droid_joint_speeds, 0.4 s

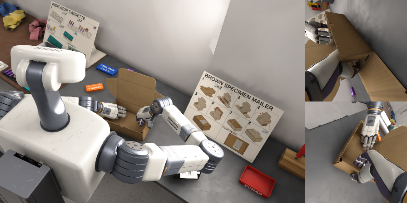R joints 53 40 -74 99 74 -57 -38, 498 -100 50, 11 -13 -98, 6 99 -13, 30, tips 15 25 124, 21 70 125, 4 71 125, -13 67 121, -28 69 109. L joints 35 42 -71 108 17 -41 -26, 522 107 18, 68 20 -70, -11 98 16, 24, tips 15 -41 123, 22 -55 120, 4 -105 125, -13 -106 121, -28 -104 102. Torso joints 768. Base. Camera -289 -400 1134, 64 23 -73, 39 -92 6

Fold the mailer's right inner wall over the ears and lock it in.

[-0.05, -0.03, -0.01, -0.08, 0.01, 0.05, -0.09, 0.67, 0.000, -0.007, 0.001, 0.000, 0.003, 0.000, 0.000, 0.005, 0.000, 0.000, 0.000, 0.000, 0.000, 0.000, 0.000, 0.00, 0.00, 0.00, 0.00, 0.00, 0.00, 0.00, 0.91, 0.000, 0.000, 0.000, 0.000, 0.000, 0.000, 0.000, 0.000, 0.000, 0.000, 0.000, 0.000, 0.000, 0.000, 0.000, 0.000, 0.000, 0.000, 0.000]
